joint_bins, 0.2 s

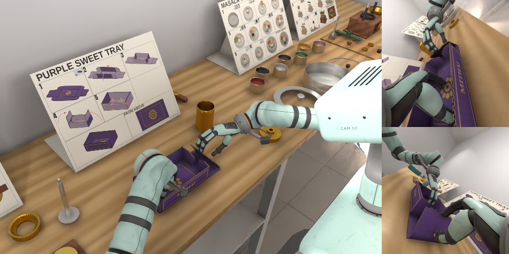R joints 44 59 -34 110 105 -36 -13, 517 -106 44, 17 53 -83, 48 69 54, 38, tips 12 18 104, 18 65 106, 8 71 107. L joints 60 42 -39 106 89 -87 23, 516 64 14, 6 3 -100, -47 88 0, 69, tips 11 0 104, 17 -81 105, 2 -81 105. Torso joints 182. Base. Camera 45 518 784, 51 -58 -64, -73 -69 4

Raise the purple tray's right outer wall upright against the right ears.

116 129 127 138 76 155 175 74 128 128 128 128 127 127 127 125 127 128 128 128 128 128 128 128 218 128 128 128 128 128 128 128 128 128 128 128 128 128
